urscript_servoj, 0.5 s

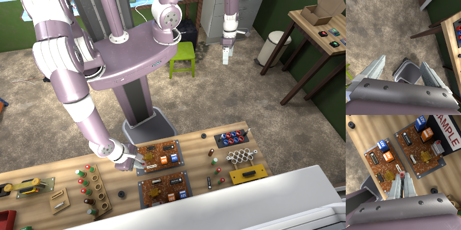R joints 15 14 82 61 61 25 58, 438 -206 126, 26 31 -91, 76 -65 0, 11. L joints 77 21 49 92 48 24 88, 203 505 172, 30 -4 -95, 47 -86 18, 94. Torso joints 799. Base. Camera 678 -199 852, -43 29 -86, 57 82 -1
servoj([0.2675, 0.2407, 1.4309, 1.0671, 1.0722, 0.4350, 1.0137]) # right
rq_move(226) # right
servoj([1.3403, 0.3586, 0.8587, 1.6090, 0.8342, 0.4143, 1.5346]) # left
rq_move(0) # left
set_torso([0.799])
set_base([0.000, 0.000, 0.0000])

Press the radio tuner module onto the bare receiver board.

servoj([0.1824, 0.5069, 1.3423, 0.8864, 0.9624, 0.5158, 0.8995]) # right
rq_move(255) # right
set_base([0.000, 0.000, 0.0002])
